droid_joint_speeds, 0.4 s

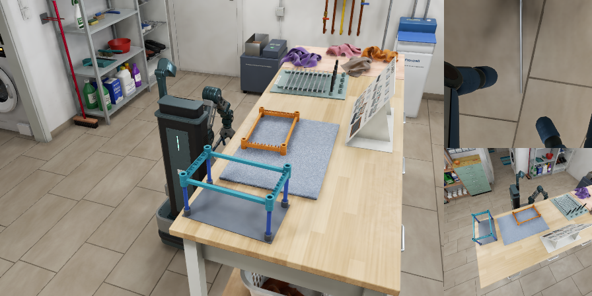R joints -35 38 24 123 0 32 -61, 521 79 303, 0 0 -100, 53 85 0, 69, tips 0 -44 158, 124 0 139, 0 44 158, -124 0 138. Torso joints 51. Base. Camera -1591 -917 1812, 75 37 -55, 42 -91 -4

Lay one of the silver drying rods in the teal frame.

[0.00, 0.00, 0.00, 0.00, 0.00, 0.00, 0.00, 0.00, 0.000, -0.111, -0.003, -0.070, 0.000, 0.041, 0.000, 0.111, -0.004, 0.070, 0.000, 0.041, 0.000, 0.000, 0.000, 0.000]
